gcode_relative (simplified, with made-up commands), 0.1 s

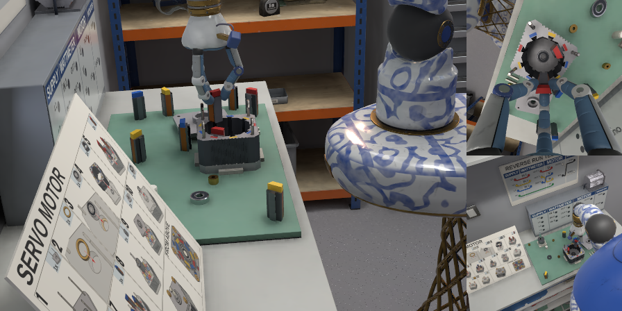R 428 -31 132, -3 5 -100, 100 -2 -3, 16, tips 0 -18 146, 14 8 147, -12 7 146. Base. Camera 451 1180 583, -4 -90 -43, -100 7 -5

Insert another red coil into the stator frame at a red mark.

G91 G1 X0.2 Y0.0 Z-1.9 A0.0 B0.0 C0.0 S1.4
